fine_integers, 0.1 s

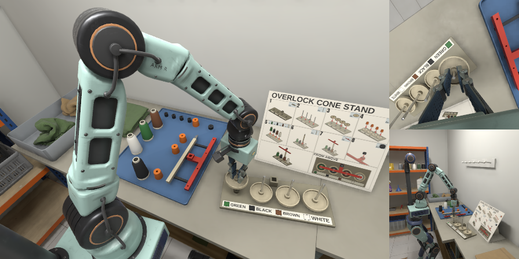R 337 -269 118, 0 1 -100, 39 92 1, 18. Base. Camera -94 -318 757, 67 29 -68, 29 -95 -11
33710,-26854,11787,-6292,-30751,-96,1754,0,0,0

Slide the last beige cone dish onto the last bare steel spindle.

33709,-26854,7787,-6296,-30787,-75,0,5,-5,0
